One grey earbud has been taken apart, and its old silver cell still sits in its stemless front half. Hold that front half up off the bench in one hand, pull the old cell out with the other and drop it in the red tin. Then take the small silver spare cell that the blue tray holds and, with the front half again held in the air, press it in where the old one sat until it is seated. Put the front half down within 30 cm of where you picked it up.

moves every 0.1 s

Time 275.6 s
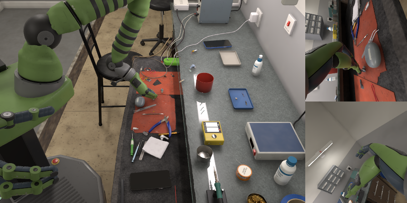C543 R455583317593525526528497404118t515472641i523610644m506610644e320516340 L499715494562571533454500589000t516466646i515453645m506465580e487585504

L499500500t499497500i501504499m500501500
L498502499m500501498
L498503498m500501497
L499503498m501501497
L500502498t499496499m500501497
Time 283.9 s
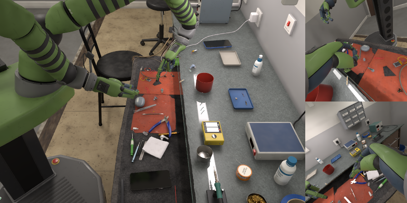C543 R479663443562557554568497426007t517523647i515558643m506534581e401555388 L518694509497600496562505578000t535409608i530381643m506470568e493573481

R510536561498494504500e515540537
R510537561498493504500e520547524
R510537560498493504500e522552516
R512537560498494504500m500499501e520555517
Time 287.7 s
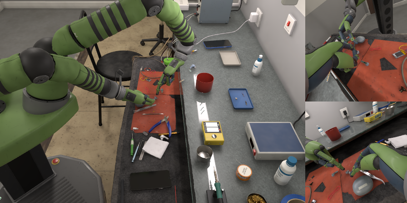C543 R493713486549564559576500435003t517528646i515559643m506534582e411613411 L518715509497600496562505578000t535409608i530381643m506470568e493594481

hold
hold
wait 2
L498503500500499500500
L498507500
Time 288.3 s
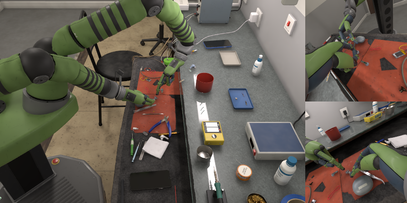C543 R493714486549564559576500436005t517527646i515559643m506534582e411613411 L518715509497600496562505579000t535409608i530381643m506470568e493594481

L498509500500498500500
L498508501
L499505501
L499504500
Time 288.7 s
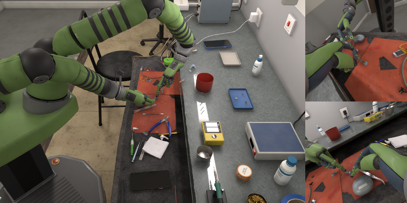C543 R493714486549564559576500436005t517527646i515559643m506534582e411613411 L518718510497600496560505580000t535409608i530381643m506470568e493597482

L499504500
hold
L499503500
L499502500
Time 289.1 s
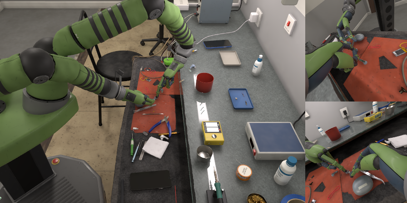C543 R493714486549564559576500436005t517527646i515559643m506534582e411613411 L518719509497600496560505580000t535409608i530381643m506470568e494598482

hold
hold
hold
Rt499496498
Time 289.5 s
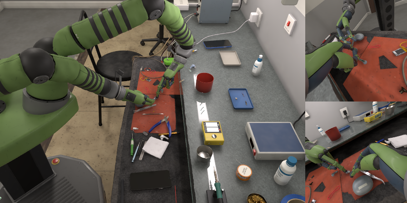C543 R493714486549564559576500436005t517527646i515559643m506534582e411613411 L518720509497600496560505580000t535409608i530381644m506470568e494598482

hold
L499500500
hold
hold
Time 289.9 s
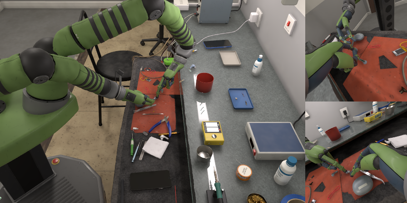C543 R493714486549564559576500436003t517528646i515559643m506534582e411613411 L518720509497600496560506580000t535409608i530381643m506470568e494598482

hold
R500500501500498500500
R502502502500496500500
R505505503500493500500
R508507505500490500500
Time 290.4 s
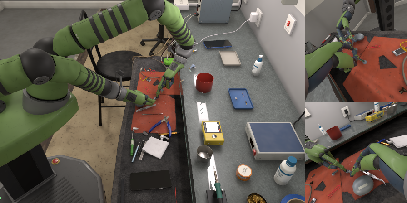C543 R493714486547564560578500438003t517528646i515559643m506534582e411614410 L518720509496600496560506580000t535409608i530381643m506470568e494598482

R510509506500488499500 Li499500501
R511509506500488499500
R510509507500490499500
R508508508500492500500
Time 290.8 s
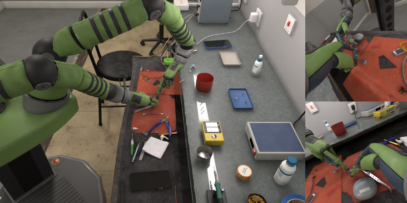C543 R497717488540564565585500448003t517528646i515559643m506534582e412618408 L518720510496600495560506580000t535409608i529381644m506470568e494598482

R506506508 Li500501500
R504504507t499494499
R503503506 Li500500499
R501502505 Li500499499
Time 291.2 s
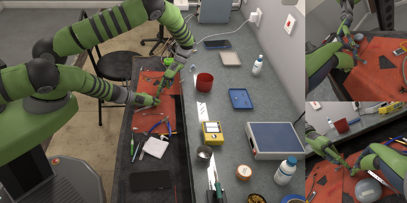C543 R498719491537565567587500452004t517527646i515559643m506534582e413621409 L518720509496600495560506579000t535409608i529381644m506470568e494598482

Ri500500501 Li500500499
hold
Rt498495499i499501501
Rt498496499 Li500501501
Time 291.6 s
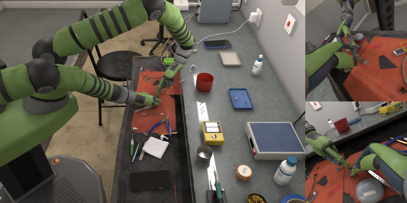C543 R499719491537564567587500451004t517526646i516558643m506534582e412622410 L518720509496600496560506580000t535409608i530381643m506470568e494598482

Ri499502501 Li500502501
Li500501501
hold
Ri499503501
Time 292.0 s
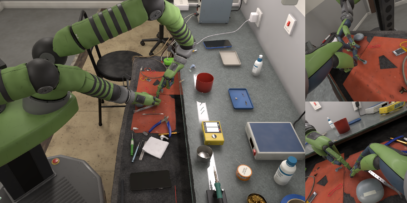C543 R499719491537564567587500451005t517526646i515558644m506534582e412622410 L518720509496600496560506580000t535409608i530382644m506470568e494598482

hold
hold
R499501500502499502500
R499501500503499504500t499502499i500499501 Li500499500
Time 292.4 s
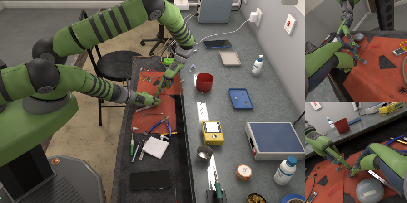C543 R499719492537564567587500452005t516526646i515558644m506534582e412622409 L518720509496600496560506580000t535409608i530382644m506470568e494598482

Rt499505498i500496500
Rt499505499i500495500m500500499
Rt499505499i500495500
Rt498499500i500494500
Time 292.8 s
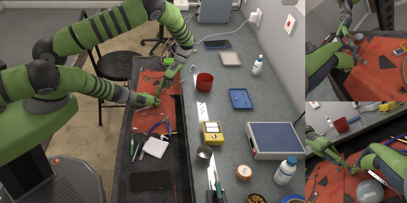C543 R499719491535564569588504452000t517533646i515556644m506534582e413622408 L518720509496600496560506580000t535409608i530381644m506470568e494598482

Rt498502500i500498499 Li500499499
Rt498504500i500496498m501499496
Rt499505500i500497498 Li500500499
Rt499505500i500496499
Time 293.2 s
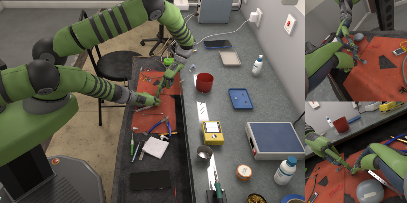C543 R499719491535564569588504452000t516533646i515555644m507534581e413622408 L518720509496600496560506580000t535409608i530381643m506470568e494598482

Rm500500496
Li500501501
Rm500500496
hold
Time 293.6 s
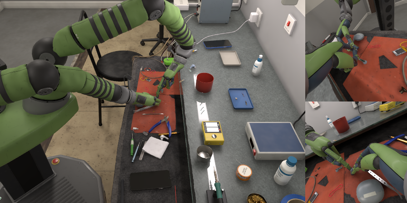C543 R499719491535564569588504452000t516534646i515555644m506534580e413622408 L518720509497600496560506580000t535409608i530381644m506470568e494598482

hold
L499498501
L500497502
L501495503i499500500
L502492504
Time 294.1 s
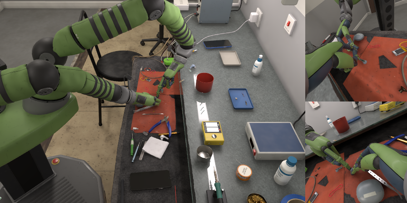C543 R499719491535564569588504452000t517534646i515555644m506534579e413622408 L518720510497600496560506580000t535409608i530382644m506470568e494598482

R498500500 L503488505i500499500
R498499500500500500500 L503483506i501500500
R498497499 L504480507
R498496500 L504478508
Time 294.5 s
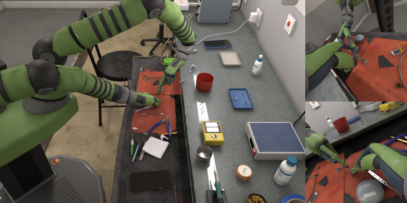C543 R499719491535564569588504452000t517534646i515555644m506534579e413622408 L520716512497600496560505580000t535409608i530381644m506470568e493597483

R499494500 L504478507
R499493500 L503480507
R499492500 L502484505
R499492499 L501489504
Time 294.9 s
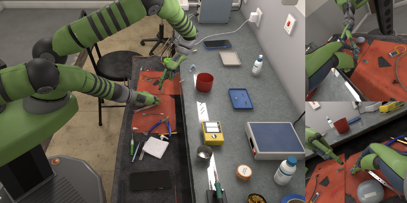C543 R499718491535564569588504452000t517534646i515555644m506534579e413620408 L521709514497600496560505580000t535409608i530382644m506470568e492594483

R499492499 L500493502
R499493499
hold
hold
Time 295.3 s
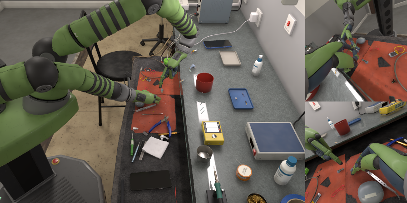C543 R499716491535564569588504452000t517534646i515555644m506534579e413619407 L521708514497600496560505580000t535409608i530382644m506470568e492593483

hold
hold
R498495497501500498500 L498495498498500499500
R497492494502499497500 L496491495496499499500
R496486489503499495500 L494486492493499498500
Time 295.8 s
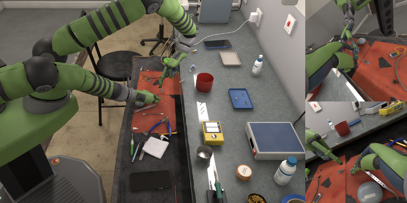C543 R499714490536562569588503452000t517534646i515555644m506534579e413618406 L521707513497600494560507580000t535409608i530382644m506470568e491593483

R494482486505498494500 L492482488490499497500
R493479483506498492500 L491480486489499497500
R493479481507498492500 L491480484488499496500
R493479479507498491500 L490481481487499497500
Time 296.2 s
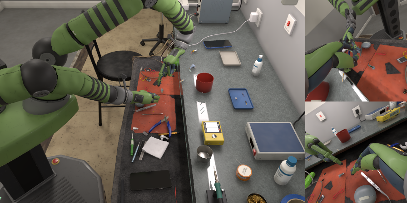C543 R497708485539555573589499454000t517534646i515555644m506534579e415615398 L519701508501598482560514579000t535409608i530381644m506470568e489588485

R492482478507498491500 L490484480487499497500
R492484475507497490500 L489486478487499497500
R492486474508497490500 L489489477487499497500
R492487473508497490500 L488491475487499496500
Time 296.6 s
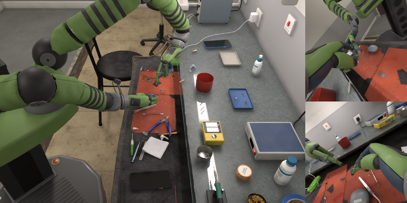C543 R496703478542546578589493456000t517534646i515555644m506534579e417614388 L516697501504595469559523577000t535409608i530381644m506470568e486585487

R491489473508498490500 L489493474487499496500
R491490473508498490500 L489494473487498496500
R491491473508497490500 L489495473487499497500
R491492473508497490500 L489496473487499497500
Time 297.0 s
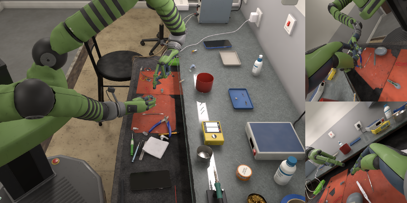C543 R493699470545535582589487457000t517534646i515555644m506534579e418616378 L513695492508590456559531574000t535409608i530381644m506470568e484583488

R491492472508497490500 L489497473488499497500
R491492472508497491500 L490498473488499497500
R492492472508498490500 L491498472488499497500
R492492472508498490500 L491499472487499497500
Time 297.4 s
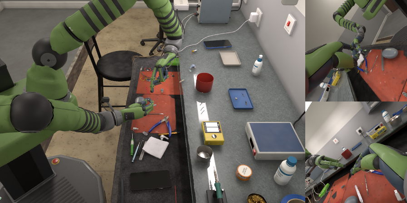C543 R491696462546524586589481458000t517534646i515555644m506534579e419620368 L511695483511583446559538571000t535409608i530381644m506470568e484582488

R492492472508498490500 L492499472487499497500
R491492472507497490500 L492499473487499496500
R492492473507497491500 L493499474488498496500
R493493476506498492500 L494499477489499497500
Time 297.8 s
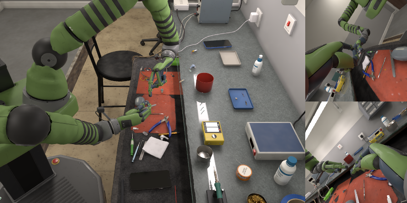C543 R489694453545513588588475459000t517534646i515555644m506534579e419623361 L509694474515575435560546566000t535409608i530381644m506470568e484584489

R494494480506498493500 L495499481491499498500
R495496486504499495500 L496499486493500498500
R496497490503499496500 L497499490
L497499494497500499500
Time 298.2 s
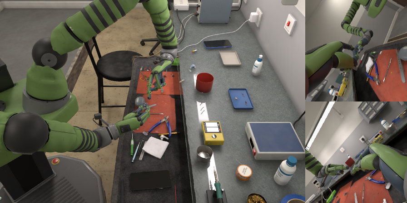C543 R487692449545507589587472459000t517534646i515555644m506534579e418625356 L508694470516570430560549563000t535409608i530381644m506470568e485585490

R498498497
hold
hold
L498500499500499500500
Rt500504499m500500496 L497501499500498501500
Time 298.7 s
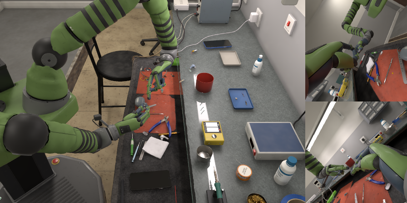C543 R487692448544506589587471459000t517534646i515555644m506534579e418626356 L508694469516569429561550562000t535409608i530381644m506470568e485585490

L495503498
L494504497501497502500
Rm500500496 L493505497
L494504497501497501500
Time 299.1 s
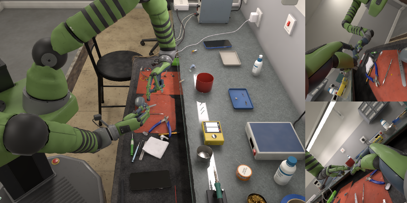C543 R487692448544506589587472459000t517535646i515555644m506535577e418626356 L507695468517569430558550564000t535409608i530381644m506470568e485585490

L495503498
hold
hold
hold
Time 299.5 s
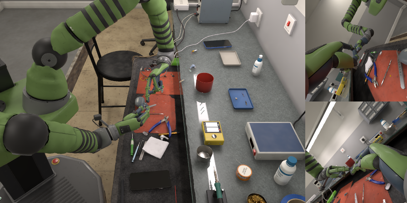C543 R487692448544506589587472459000t517535646i515555644m506535576e418626356 L506696468518570431557550565000t535409608i530381644m506470568e485586490

L498499500
hold
hold
hold
L499500499501501503500
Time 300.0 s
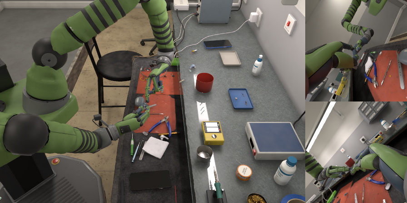C543 R487692448544506589587472459000t517535646i515555644m506535576e418626356 L506696468518570431557550565000t535409608i530381644m506470568e485585490

L500500498502502505500
L500501497502502505500
L499501498
L498501498
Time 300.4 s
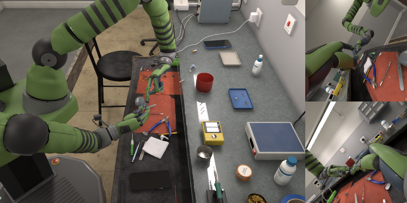C543 R487692448544506589587472459000t517535646i515555644m506535576e418626356 L506697467513572432555552565000t535409608i530381644m506470568e486586489

L498501499
hold
hold
hold
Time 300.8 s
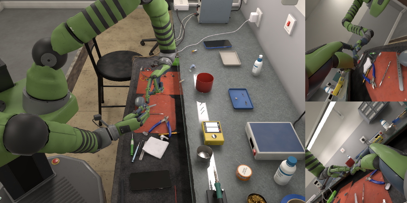C543 R487692448544506589587472459000t517535646i515555644m506535576e418626356 L506698467513572432555552565000t535409608i530382644m506470568e486586489

L498499500i500499500
Rt498502500m501500497 L497499499
hold
L497500498499500501500
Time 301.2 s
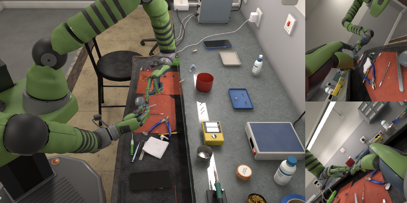C543 R487692448544506589587472459000t517534646i515555644m507534576e418626356 L505698467513572432555552565000t535409608i530381644m506470568e486586489

L497502498497500502500i500499499
L497504498494500504500
L497504499495500504500
hold
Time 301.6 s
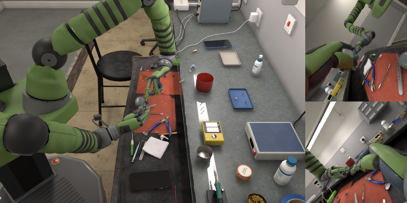C543 R487692448544506589587472459000t517534646i515555644m507534575e418626356 L504699466510569428553557562000t535409608i529381643m506470568e488590490

hold
hold
L499499500
L500498500
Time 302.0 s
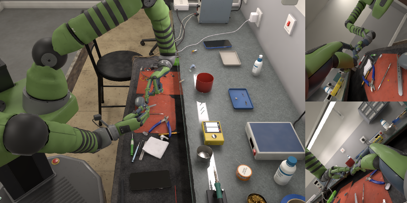C543 R487692448544506589587472459000t517534646i515555644m507534575e418626356 L504699466510569428553558562000t535409608i529381643m506470568e488590490

L501496501
L501495501501500499500
L501493502502500498500
L501492502503500497500
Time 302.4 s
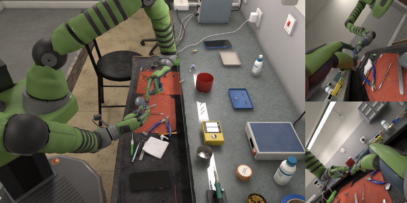C543 R487692448544506589587472459000t517534646i515555644m507534575e418626356 L505698466510569428553557563000t535409608i530380643m506470568e488590490

L502491504i500501500
L504491506503500498500
L506490508503500498500
L508488511
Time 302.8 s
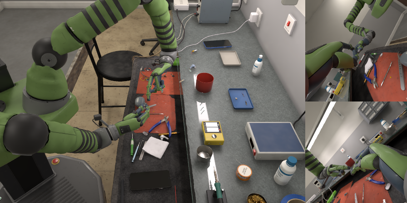C543 R487692448544506589587472459000t517534646i515555644m507534575e418626356 L507695468512571431555553565000t535409608i530381643m506470568e486587489

L508484515
L507480520501500499500
L506476523
L506474524
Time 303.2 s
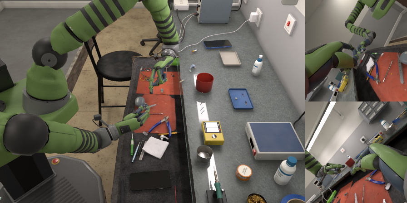C543 R487692448544506589587472459000t517534646i515555644m507534575e418626356 L509691473513572432555552565000t535409608i530381643m506470568e484584490

L505476521
L504481517
L502488511
hold
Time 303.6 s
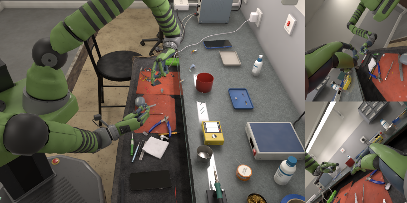C543 R487692448544506589587472459000t517534646i515555644m507534575e418626356 L511684479513572432555552565000t535409608i530381643m506470568e482582492

hold
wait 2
Lt501499500i501497499m500500501
Lt509498502i502484493m500505520
Lt524495502i504470483m499476568
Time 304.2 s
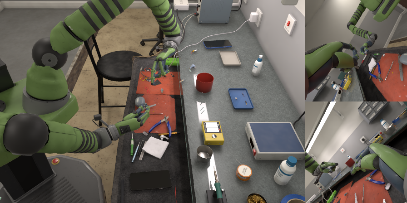C543 R487692448544506589587472459000t517534646i515555644m507534575e418626356 L511684480513572432555552565000t537408609i530376641m506472572e482582492

Lt536493496i505468477m500406577
Lt531491490i505471473m500349521
Lt519493489
Lt506495493i502490488
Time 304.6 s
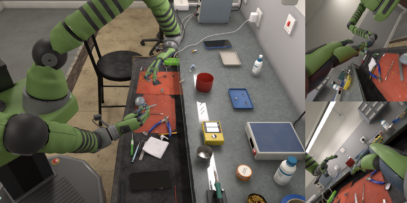C543 R487692448544506589587472459000t517534646i515555644m507534575e418626356 L511684480513572432555552565048t576400602i536338612m505335628e482582492

Lt503498497m501486485
Li500498498
hold
L498499498499498502500
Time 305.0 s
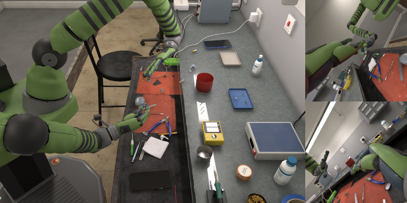C543 R487692448544506589587472459000t517534646i515555644m507534575e418626356 L511684480513572432555552565055t579398600i537334607m506321613e482582492

L498498496499496505500
L498498494498492510500
L498497491497488514500
L498497489496485517500
